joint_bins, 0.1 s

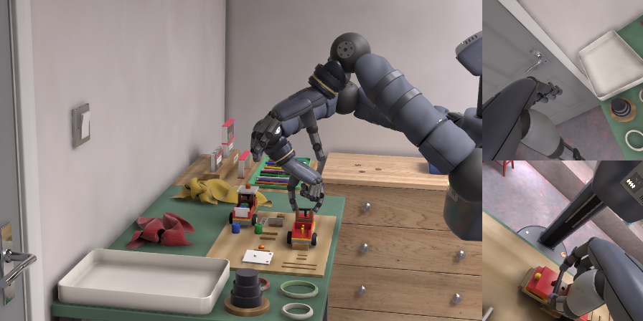R joints 105 26 -111 81 -44 99 55, 468 -132 938, 0 0 -100, -100 8 0, 24, tips 15 20 124, 15 72 125, 6 45 65, -10 41 58, -22 41 52. L joints 121 66 -80 91 88 -95 25, 520 390 1200, 0 0 -100, -100 0 0, 96, tips 15 12 123, 21 -106 124, 4 -106 125, -13 -107 122, -28 -104 102. Torso joints 620. Camera 533 1865 1550, 5 -97 -24, -100 -6 2

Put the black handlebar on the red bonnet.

127 128 128 128 127 127 128 23 128 128 128 128 128 128 128 128 128 128 128 128 128 128 128 128 128 128 128 128 128 128 255 128 128 128 128 128 128 128 128 128 128 128 128 128 128 128 128
